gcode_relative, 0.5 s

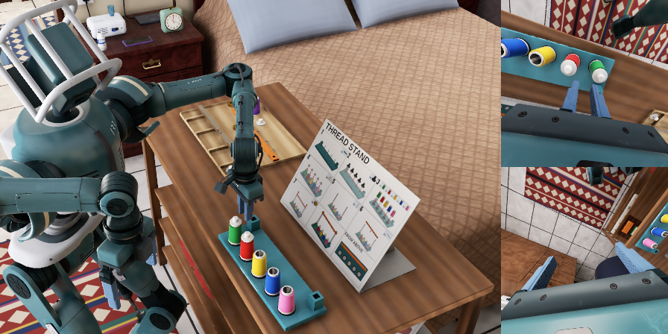R 414 -291 369, 0 0 -100, 0 100 0, 110. L 406 203 144, -1 1 -100, -83 56 1, 22. Base. Camera 953 -899 1220, -35 72 -60, 90 43 0

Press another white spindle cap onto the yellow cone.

T2 G91 G1 X-62.2 Y95.1 Z-15.5 A0.0 B-0.3 C21.6 S21.7
